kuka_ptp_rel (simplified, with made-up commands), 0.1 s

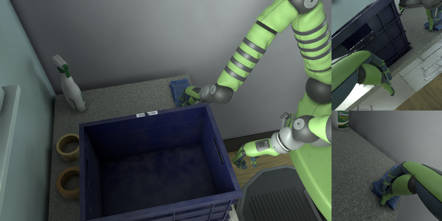R joints -17 21 -14 127 -85 54 141, 553 -340 927, 14 -7 -99, 34 -93 12, 19, tips 14 22 146, 23 55 144, 6 57 143. L joints -59 16 -14 134 -72 31 93, 419 -19 994, 0 0 -100, -98 18 0, 21, tips 15 -23 147, 23 -59 144, 6 -59 143. Torso joints 431. Camera 765 387 1885, -10 -61 -79, -98 19 -3

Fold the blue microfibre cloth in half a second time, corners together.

R: GRIP(9.7)
R: SET_index({index_x 0.1, index_y -2.0, index_z 0.1})
R: SET_middle({middle_x 0.0, middle_y -0.9, middle_z 0.3})
L: GRIP(21.1)
